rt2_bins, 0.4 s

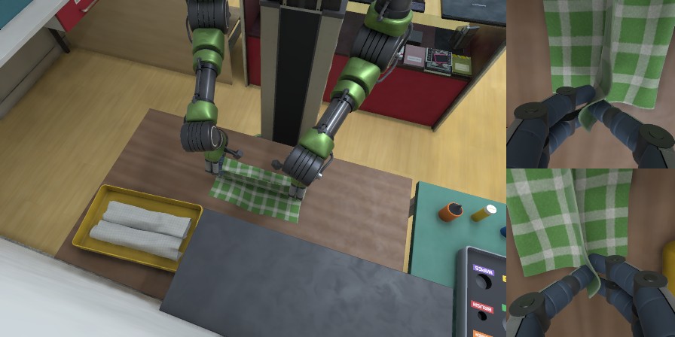R 368 -135 74, 14 0 -99, 99 -4 14, 0, tips 0 -5 146, 12 5 147, -12 4 147. L 376 118 74, 14 -1 -99, -99 5 -14, 0, tips 0 6 146, 12 -4 147, -12 -4 147. Base. Camera 763 120 902, -45 -16 -88, -29 96 -2

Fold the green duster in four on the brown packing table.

0 148 127 108 128 145 128 255 128 128 128 128 128 128 128 128 128 148 127 108 128 145 128 255 128 128 128 128 128 128 128 128 128 128 128 128
